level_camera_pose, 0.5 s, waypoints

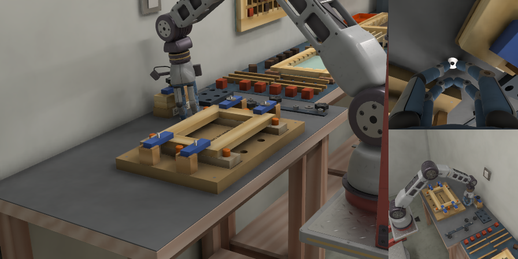R -37 539 1641, 12 99 -1, 7 0 100, 10, tips 18 -13 147, 18 13 147, -18 8 144, -18 -7 144. Base. Camera 531, -2 34 94, 100 5 0
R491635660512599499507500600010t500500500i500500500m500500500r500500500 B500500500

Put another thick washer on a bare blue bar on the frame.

R490626656512599499507500600000t500517492i500476488m500484492r500516492
